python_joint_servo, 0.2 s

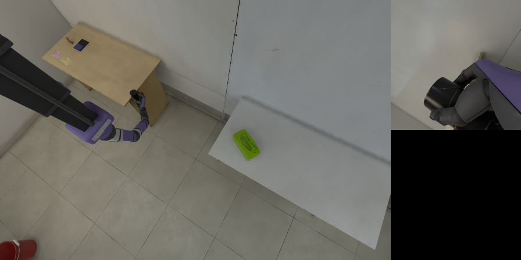R joints 64 8 49 -24 55 88, 323 -424 25, 90 -12 43, -17 -98 10, 56, tips 32 4 123, 20 76 123, 6 74 121, -7 28 60, -17 31 56. Torso joints 178. Base. Camera -729 -21 1440, 25 -25 -94, -85 -52 -8
arm.servo_j([1.110, 0.141, 0.861, -0.427, 0.955, 1.532])
arm.gripper.move(0.056)
arm.move_thumb(0.032, 0.004, 0.123)
arm.move_index(0.020, 0.076, 0.123)
arm.move_middle(0.006, 0.074, 0.121)
arm.move_ring(-0.007, 0.028, 0.060)
arm.move_little(-0.017, 0.031, 0.056)
torso.move(0.178)
base.move(0.000, 0.000, 0.000)

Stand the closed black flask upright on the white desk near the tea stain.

arm.servo_j([1.156, 0.147, 0.888, -0.579, 0.900, 1.473])
arm.gripper.move(0.041)
arm.move_thumb(0.020, 0.047, 0.113)
arm.move_index(0.021, 0.054, 0.119)
arm.move_middle(0.006, 0.062, 0.118)
arm.move_ring(-0.008, 0.029, 0.063)
arm.move_little(-0.016, 0.031, 0.057)
